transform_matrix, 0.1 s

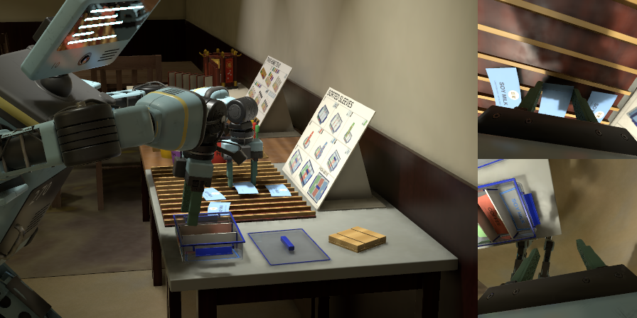R 472 -133 139, -15 -4 -99, 37 -93 -2, 72. L 486 471 35, 0 0 -100, 93 36 0, 56. Base. Camera 807 -1562 625, -16 96 -25, 99 16 0
right matrix: 0.918 0.366 -0.154 0.472 0.364 -0.930 -0.043 -0.133 -0.159 -0.017 -0.987 0.139; gripper: 0.072
left matrix: -0.363 0.932 -0.002 0.486 0.932 0.363 -0.003 0.471 -0.002 -0.003 -1.000 0.035; gripper: 0.056
base: 0.000 0.000 0.000

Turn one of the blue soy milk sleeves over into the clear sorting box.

right matrix: 0.898 0.427 -0.107 0.482 0.436 -0.896 0.087 -0.116 -0.059 -0.125 -0.990 0.150
left matrix: -0.371 0.929 -0.008 0.487 0.927 0.370 -0.066 0.455 -0.059 -0.032 -0.998 0.073; gripper: 0.054
